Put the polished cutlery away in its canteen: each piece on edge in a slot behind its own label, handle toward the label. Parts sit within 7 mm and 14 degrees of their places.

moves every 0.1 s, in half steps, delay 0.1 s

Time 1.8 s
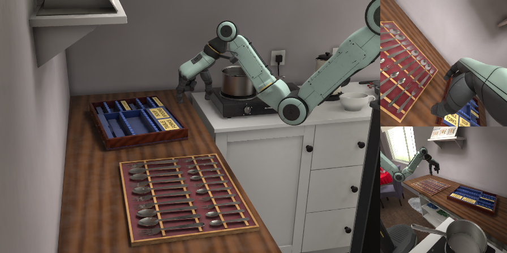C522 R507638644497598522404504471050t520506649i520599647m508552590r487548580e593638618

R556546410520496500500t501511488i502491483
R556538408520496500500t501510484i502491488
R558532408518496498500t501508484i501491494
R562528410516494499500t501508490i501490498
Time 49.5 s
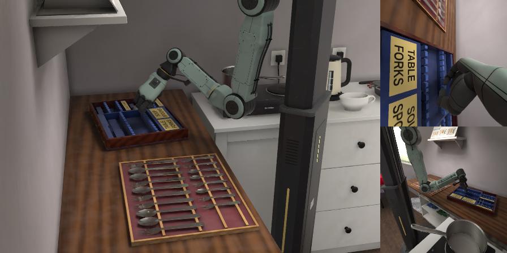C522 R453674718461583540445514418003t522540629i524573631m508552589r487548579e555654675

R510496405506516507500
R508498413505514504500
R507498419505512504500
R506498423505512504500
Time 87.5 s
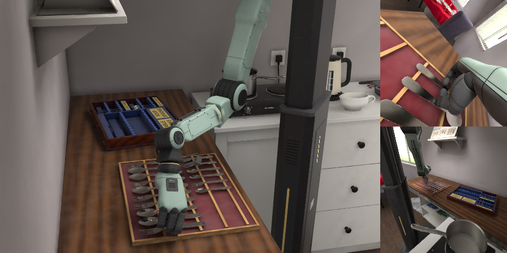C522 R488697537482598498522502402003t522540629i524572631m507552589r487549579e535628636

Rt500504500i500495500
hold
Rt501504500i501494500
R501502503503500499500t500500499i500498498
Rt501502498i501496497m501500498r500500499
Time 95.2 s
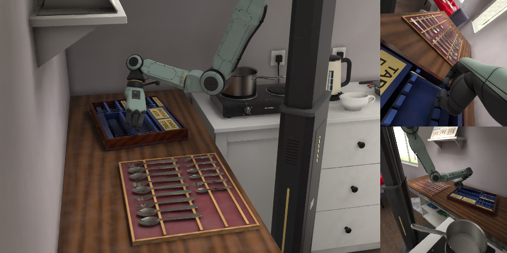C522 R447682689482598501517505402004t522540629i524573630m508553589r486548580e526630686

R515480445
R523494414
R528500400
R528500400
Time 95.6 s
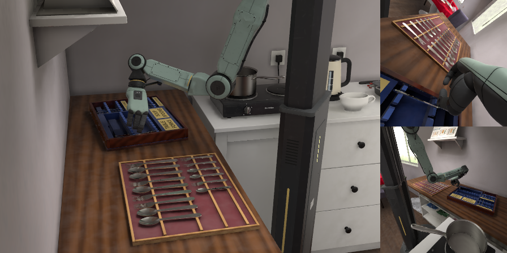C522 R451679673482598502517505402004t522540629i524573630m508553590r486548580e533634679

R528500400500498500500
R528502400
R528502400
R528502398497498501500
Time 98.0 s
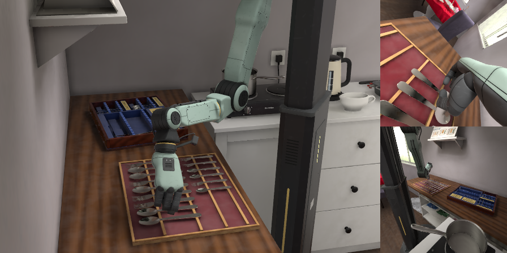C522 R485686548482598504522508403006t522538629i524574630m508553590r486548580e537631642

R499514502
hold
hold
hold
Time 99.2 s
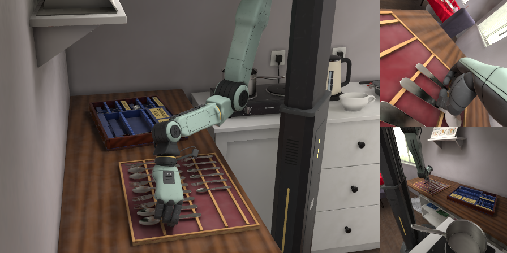C522 R485697548482598502521506402001t522541628i524572629m508552588r487549577e537631643

Rt500499501i500500501m500500502r500500502
Rt500502499i500498499m500501500r500501500
Rt500502500i500497500m500500501r500500501
Rt500504500i500496500
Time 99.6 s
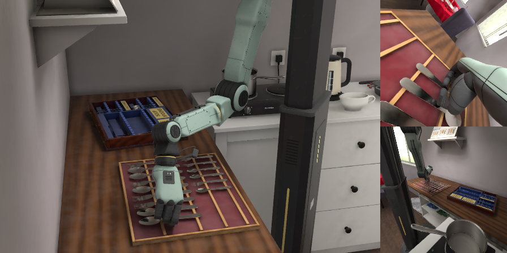C522 R485696548482598502521506402000t522542628i524570630m508552588r487549578e537631643

Rt500500501i500499501
Rt500501499i500500499r500500499
Rt501503498i501498498m500500497r500500496
Rm500500496
Ri500497499r500500496
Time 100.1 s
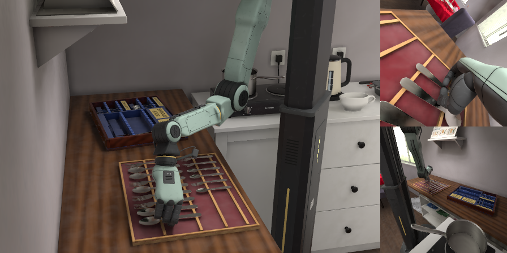C522 R485696548482598502521506402000t522543628i525570630m508552588r487548577e537631643

Rt500503499i500497499m500500496r500500497
Rm500500496r500500497
Rm500500496r500500497
Rm500500496r500501497
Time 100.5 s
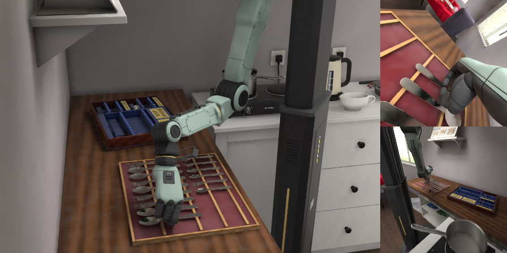C522 R485696548482598502521506402000t522544628i524569630m508552582r487548573e537631643

Rm500500496r500501497
R500498500
R500496500m500501497r500501498
R500496500i501497499
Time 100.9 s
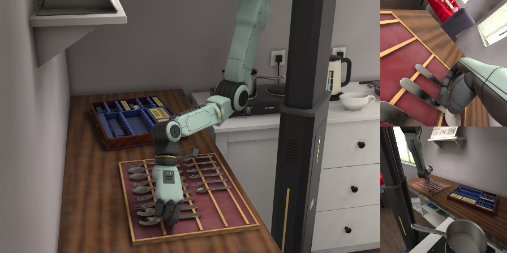C522 R485696548482598502521506402000t522544628i525569630m508552578r487549570e537631643

R500494500r499502499
R500492500t500503499
R500488500r500501499
R501476503t501504499
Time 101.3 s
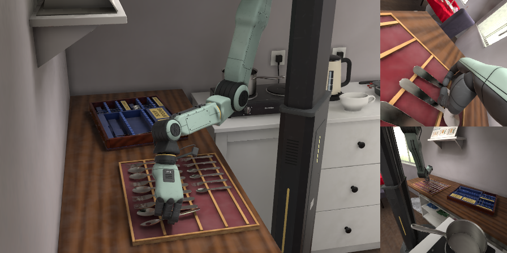C522 R485694548482598502521506402000t522544628i525568629m508553577r486552569e537631643

R499460506i500498500r500500499
R493444523
R487436547500502500500i500497499
R480450570t501504498
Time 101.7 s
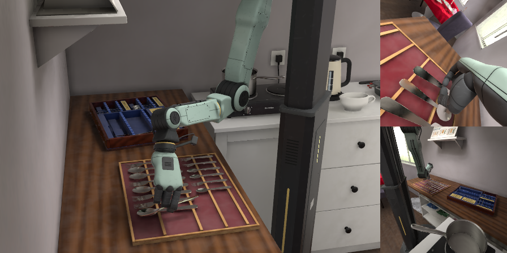C522 R484683554482598501520505402000t522545629i525568630m508553577r486552568e539632646

R474470587
R472486597499500502500
R472496600501502503500
R473500600502502501500
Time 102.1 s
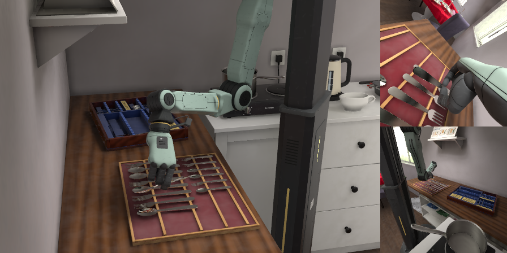C522 R478679574481598501520505402000t522545629i525568630m508553577r486552568e543635657

R471498599
R471498599
R471500599502502501500
R471500599
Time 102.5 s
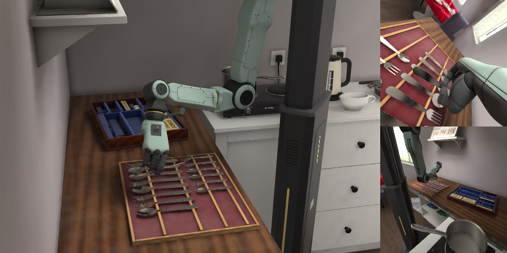C522 R472678593481598500519504402000t522545629i525568630m508553577r486552568e545636662

R472500600502502501500
R471498599
R471500599502502501500
R471500599
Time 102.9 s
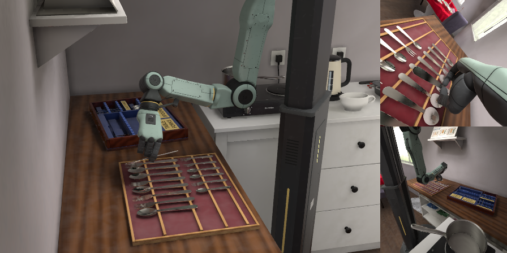C522 R465678618480598500518504402000t522545629i525568630m508553577r486552568e547637668

R472500600502500501500
R472500600
R471500599502502501500
R471498599
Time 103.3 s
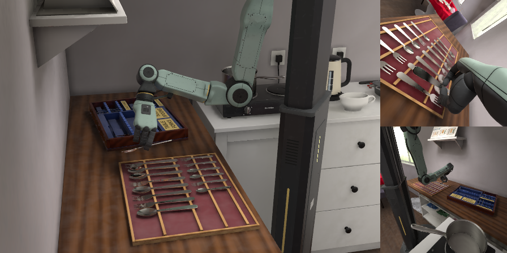C522 R459677640479598500517504402000t522545629i525568630m508553577r486552568e545636671

R470500601502502501500
R470500601
R471498599502502501500
R471500599
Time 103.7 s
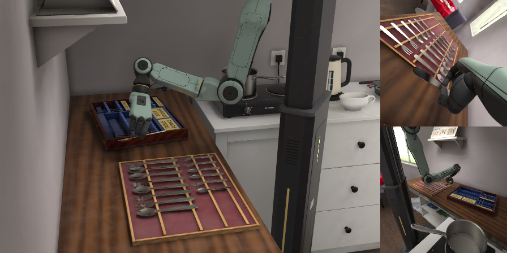C522 R452677662478598500516503401000t522545629i525568630m508553577r486552568e538635676

R471500599502500501500
R471500599501502503500
R471500599
R471500599
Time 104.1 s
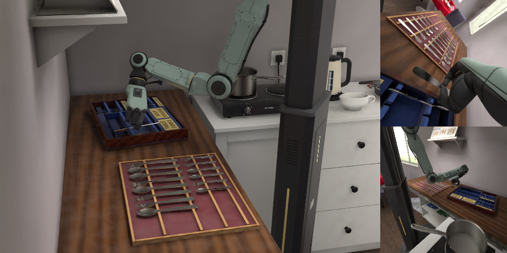C522 R446677683477597499515503401000t522545629i525568630m508553577r486552568e529632683

R471498599
R471498599500502500500
R471500599
R472500595501502503500
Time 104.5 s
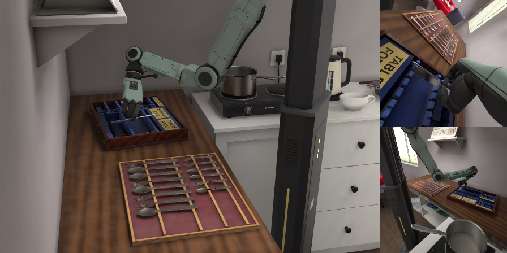C522 R439677706477597499514502401000t522545629i525568630m508553577r486552568e518625695

R476502588
R483514565
R490522535t501505497i500498500
R496516514
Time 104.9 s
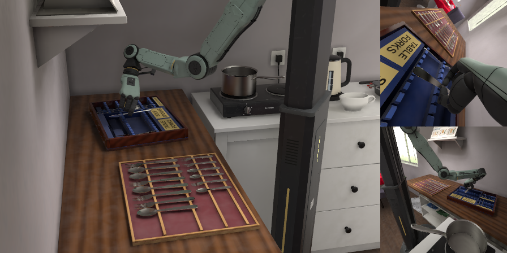C522 R435680720476597499514502401000t522545629i525568630m508553577r486551568e511619703

hold
hold
R501514498502500501500
R500528500
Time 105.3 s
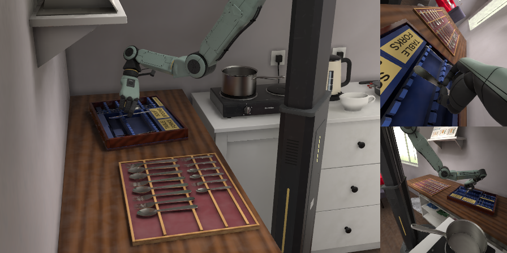C522 R435682721476597500514503401000t522545628i524568630m508553577r486551568e511619703

R500530500502502501500
R500526500t501504498
R503520499t500501500i500499500
R500510500t500499500i500501500
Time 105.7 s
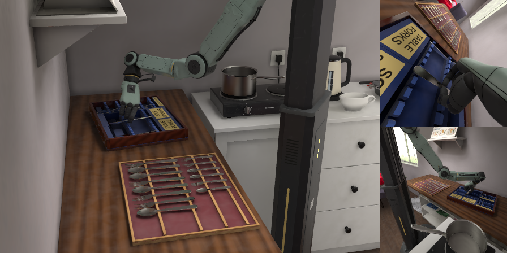C522 R435688721475597501513504401000t522545629i525568630m508553577r486552568e512619703

R500504500
Rt500499499i500502500
R499500502t500499500i500502500
Rt500497500i499503500m500499503r500499502
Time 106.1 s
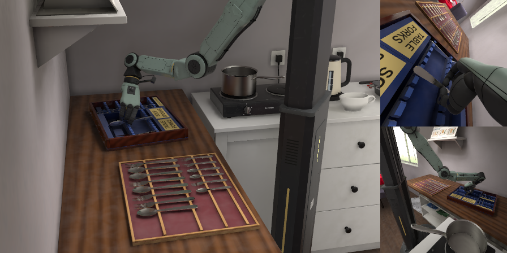C522 R435688721475597501513504401000t522543628i525570630m508553577r486552568e511619703

R500500504i499503500m500499507r500499506
R500500504m500499509r501497508
R498498504i500501500m500500507r500498508
R497498505t500499500m500500503r500499506
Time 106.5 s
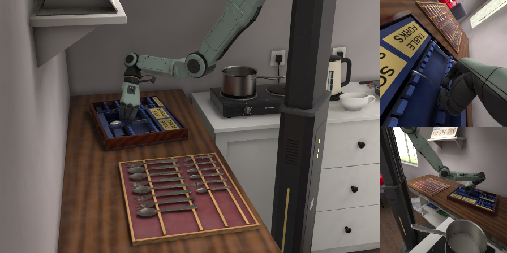C522 R435688722475597501513504401002t522541629i524573631m508552585r487549576e511619704

R497496505m500500503
R498492504m500500503r500500502
R498488504
R498484504m500501502
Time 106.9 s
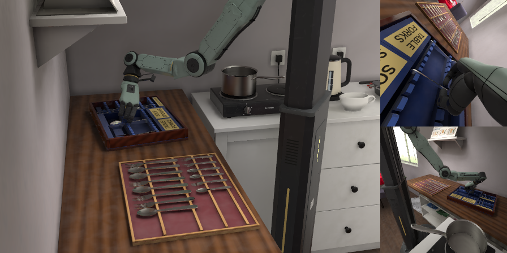C522 R434687723475597501513504401003t522540628i524573631m508552589r486549579e510618705

R499488502
hold
hold
R504480491
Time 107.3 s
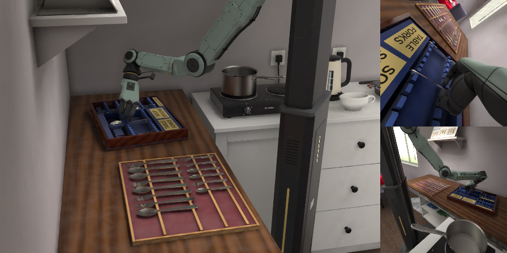C522 R434685723475597501513504401003t522540629i524573631m508553590r486548579e510618705

R508464479500498500500
R516472448
R524486416
R529496401501498498500
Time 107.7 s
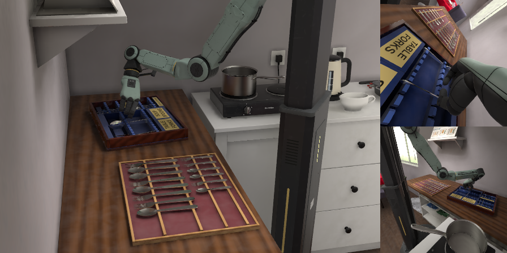C522 R438679712475597501514505401004t522540629i524573631m508553590r486548579e516624697

R529500397
R528502398499498497500
R529502401
R529502401
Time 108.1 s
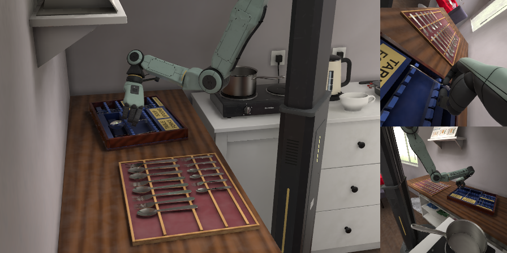C522 R444679689477597502515505401004t522540629i524573631m508553590r486548579e527631685

R530502399498498499500t500499500i500501500
R530502399
R529502401498498499500
R529502401499498497500
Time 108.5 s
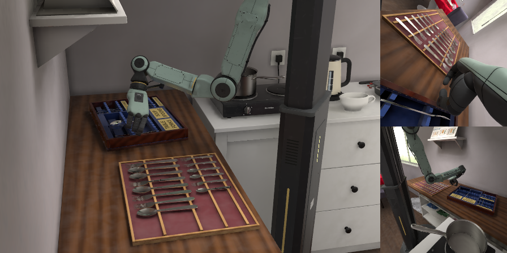C522 R451680667477597502516506401005t522539629i524574631m508553590r486548579e537635677

R529502401
R529502401
R529502401498498499500
R530504399
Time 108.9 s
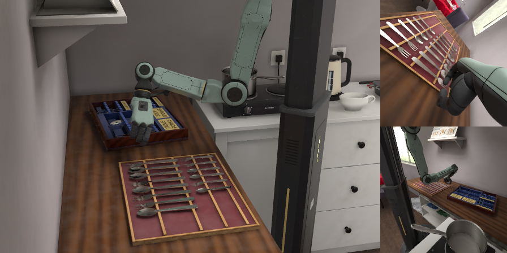C522 R458680645479598502517506402005t522539629i524574631m508553590r486548579e544636672

R528504398498498499500
R527504400
R528502400498498499500
R530502399
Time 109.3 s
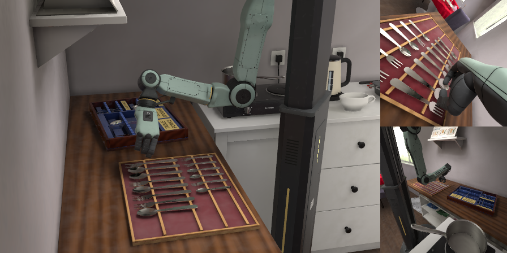C522 R464681622479598503518506402005t522539629i524574631m508553590r486548579e548637669

R528504400498498499500
R528504400498498499500
R528502400498498499500t500499500
R528504398498498499500
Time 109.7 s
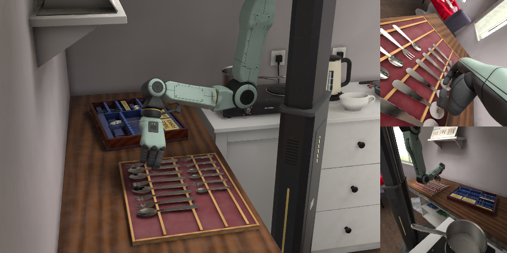C522 R470681603480598503519507402005t522539629i524574631m508553590r486548579e548637666

R528504398
R528504398498498499500
R528504400
R528504400498498499500
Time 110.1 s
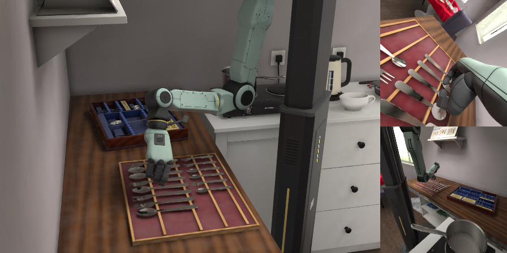C522 R478683577481598503520507402006t522539628i524574631m508553590r486548579e544635658

R527506402498498499500i499501500
R522516422
R515524445i500501500
R507524472498500499500
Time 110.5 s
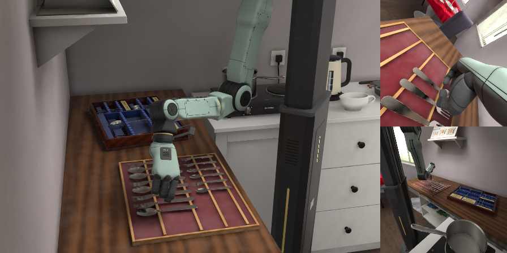C522 R483686560481598503521507403006t522538628i524575631m508553590r486548579e540633650

R499520493
R497512501
hold
hold
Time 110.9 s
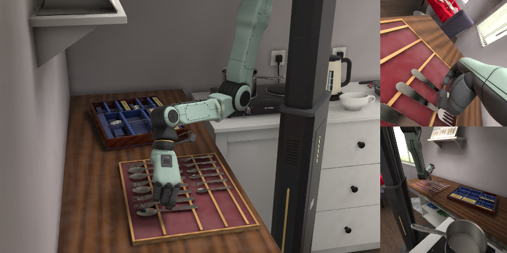C522 R483689559482598503521507402006t522538628i524575631m508553590r486548579e540633649

hold
R498516504
R497532505
R498532504t500502499i500497499m500500499r500500499
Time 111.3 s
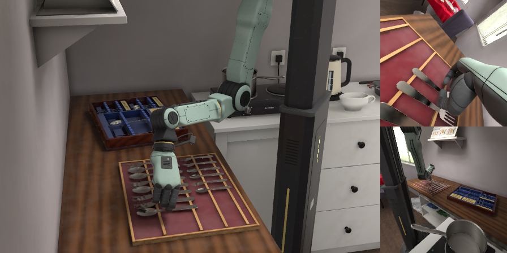C522 R483692560482598503521506402006t522538628i524575631m508553590r486548579e540633650

R499522502t500501500i500499500m500499500r500500501
R500516500i500499500r501500500
R500512500t501503499i501497499m500500497r500500498
Rt501504499m500499496r500500496
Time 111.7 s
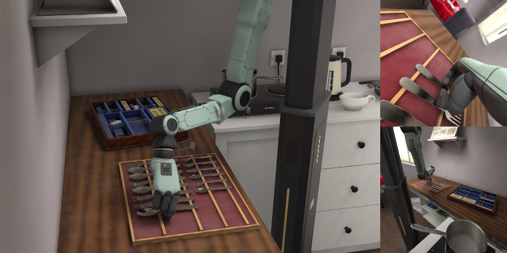C522 R482696560482598503521506402004t522539628i524573630m508552589r487548579e540633650

Rt500499500i499500500m500500501r500500501
Rt500501500i500499500m500500501r500500501
Rt500499501i500500501m500501503r500500503
Rt500504501i501496501
